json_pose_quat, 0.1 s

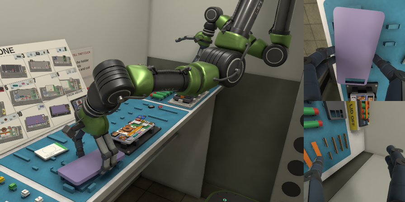R 502 -219 178, 76 0 -64, 64 0 76, 126, tips 0 -75 146, 12 74 147, -12 74 147. L 340 672 33, -1 0 -100, 100 -9 -1, 70, tips 0 44 145, 12 -43 145, -12 -43 145. Base. Camera -71 1110 425, 47 -81 -35, -86 -52 6
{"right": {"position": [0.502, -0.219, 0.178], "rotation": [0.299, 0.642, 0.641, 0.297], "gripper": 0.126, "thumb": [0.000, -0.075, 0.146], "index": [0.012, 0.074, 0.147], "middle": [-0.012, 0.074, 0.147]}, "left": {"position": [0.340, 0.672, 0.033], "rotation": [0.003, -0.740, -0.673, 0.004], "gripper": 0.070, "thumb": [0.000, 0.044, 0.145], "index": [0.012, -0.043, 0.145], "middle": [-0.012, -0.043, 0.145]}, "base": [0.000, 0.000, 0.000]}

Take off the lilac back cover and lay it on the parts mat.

{"right": {"thumb": [0.000, -0.076, 0.146]}, "left": {"position": [0.339, 0.672, 0.023], "rotation": [-0.001, -0.740, -0.673, 0.003], "gripper": 0.055, "thumb": [0.000, 0.024, 0.142], "index": [0.012, -0.027, 0.143], "middle": [-0.012, -0.027, 0.143]}}
